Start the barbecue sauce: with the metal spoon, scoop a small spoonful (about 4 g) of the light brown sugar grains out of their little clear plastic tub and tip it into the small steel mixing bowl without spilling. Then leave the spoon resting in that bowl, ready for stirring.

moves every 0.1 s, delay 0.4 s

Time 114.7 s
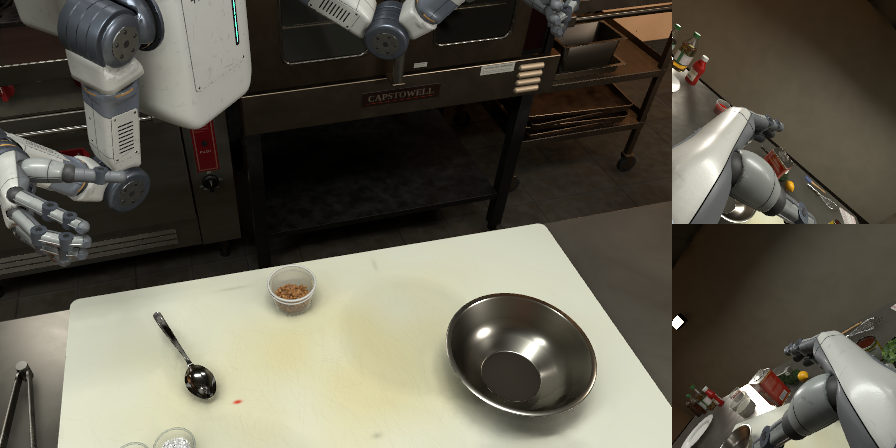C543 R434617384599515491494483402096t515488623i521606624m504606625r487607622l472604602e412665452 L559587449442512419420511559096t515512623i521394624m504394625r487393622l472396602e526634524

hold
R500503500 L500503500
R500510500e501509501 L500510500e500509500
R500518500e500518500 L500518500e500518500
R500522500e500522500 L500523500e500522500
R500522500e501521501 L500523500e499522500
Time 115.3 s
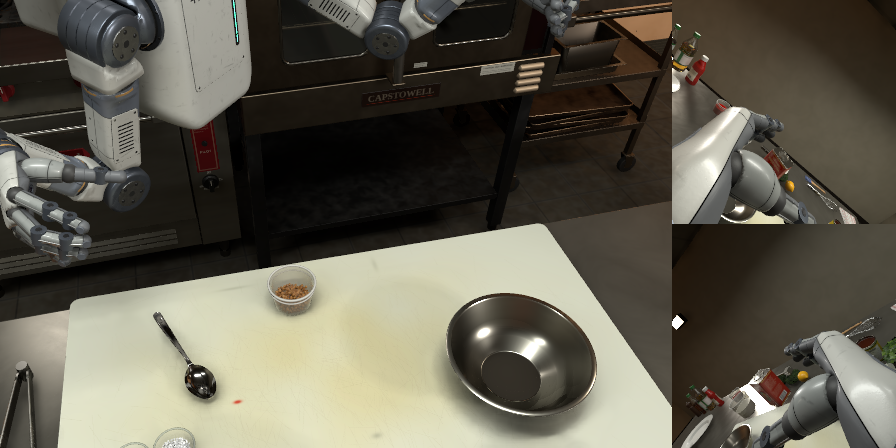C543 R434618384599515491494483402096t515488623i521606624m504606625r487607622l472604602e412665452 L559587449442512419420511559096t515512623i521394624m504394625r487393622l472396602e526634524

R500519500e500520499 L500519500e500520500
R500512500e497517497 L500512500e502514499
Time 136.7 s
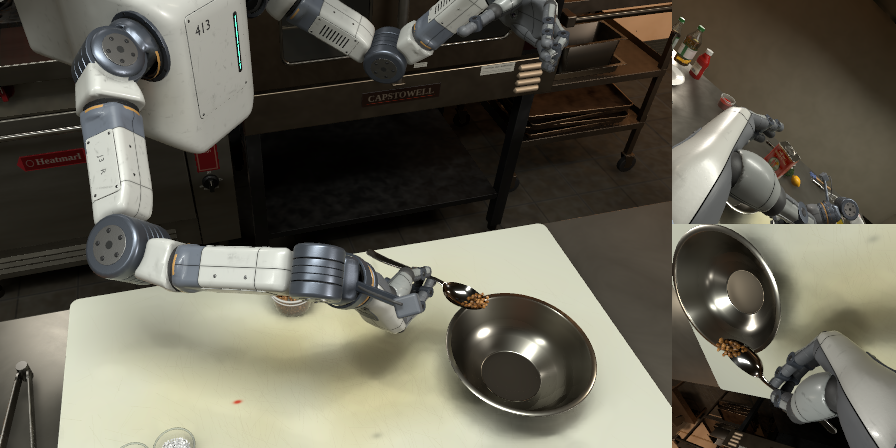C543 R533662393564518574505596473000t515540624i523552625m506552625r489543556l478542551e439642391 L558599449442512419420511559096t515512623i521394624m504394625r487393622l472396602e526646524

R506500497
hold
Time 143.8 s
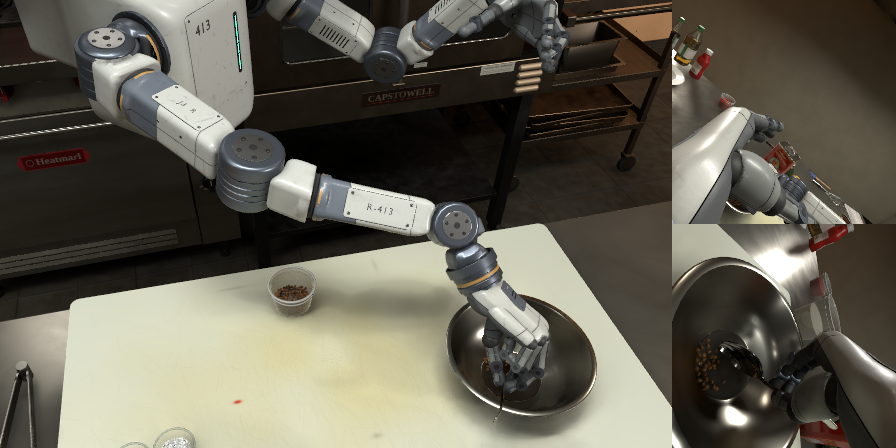C543 R557680367489589456593494463000t515540624i524552625m506552625r489543556l478542551e474623407 L559599449442512419420511559096t515512623i521394624m504394625r487393622l472396602e526646524

R500499500t500501500i500499500m500499500
Rt500498500i500502500m500502500
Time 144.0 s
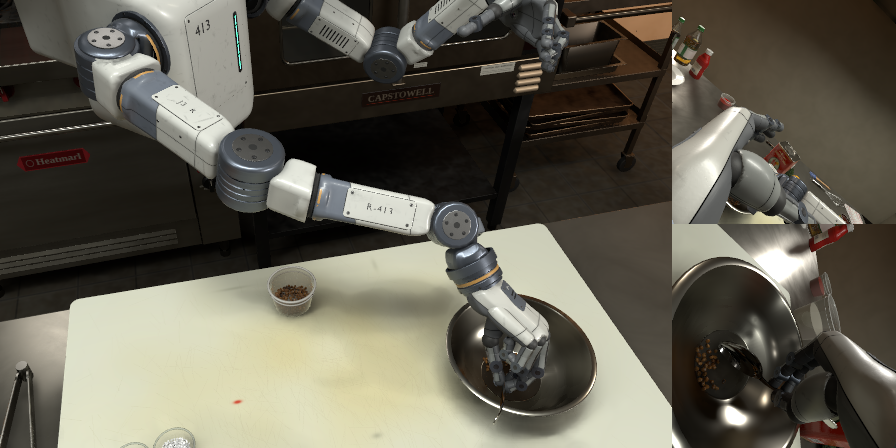C543 R557680367489589456593494463000t515540624i524551625m506553625r489543556l478542551e474623407 L558599449442512419420511559096t515512623i521394624m504394625r487393622l472396602e526646524

Rt500496500i500504500m500504500
Rt500491500i500511500m500511500r500499502l500499501
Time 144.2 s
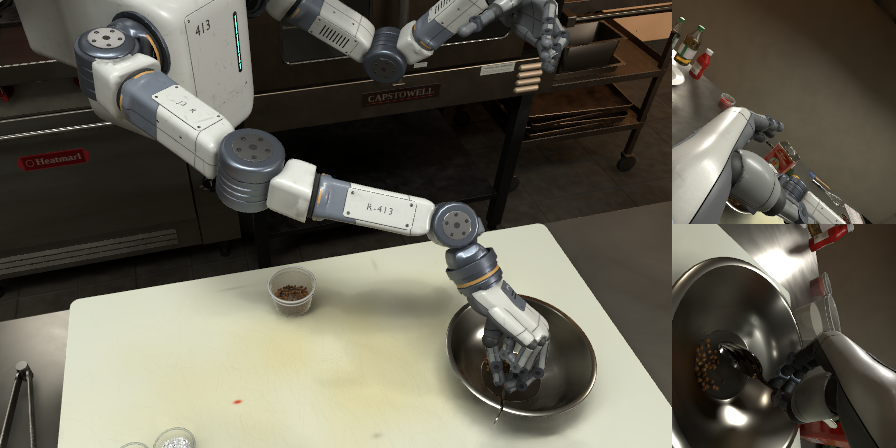C543 R557680367489589456593494463000t515540624i524551625m506553625r489543556l478542551e474623407 L558599449442512419420511559096t515512623i521394624m504394625r487393622l472396602e526646524

Rt500489500i500513500m500511500r501497503l500498504
Rt500493500i500509500r500498506l501497504
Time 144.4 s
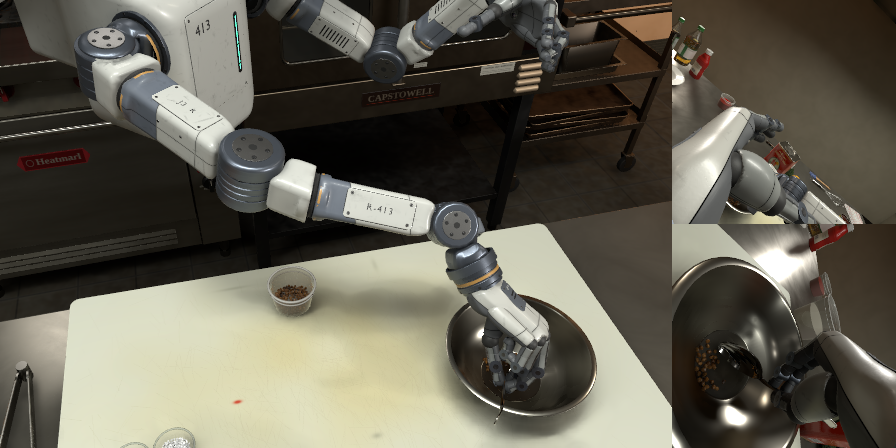C543 R557680367489589456593494463000t515539624i524552625m506553625r489543556l478542551e474623407 L558599449442512419420511559096t515512623i521394624m504394625r487393622l472396602e526646524

Rr500499504l501499505
Rr500500503
